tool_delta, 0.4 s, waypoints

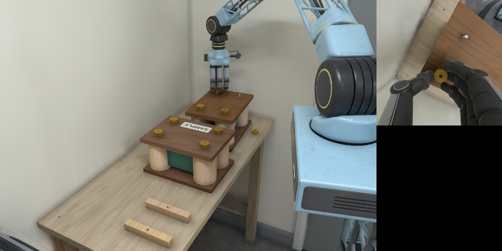R 126 568 1468, 1 100 -3, 2 -3 -100, 24, tips 0 -22 176, 30 16 177, 0 26 179, -30 15 177. Base. Camera 754, -1 47 88, 100 3 0

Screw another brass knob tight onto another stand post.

R501501503500500500485t500508497i500498500m500488497r500500500 B500500500
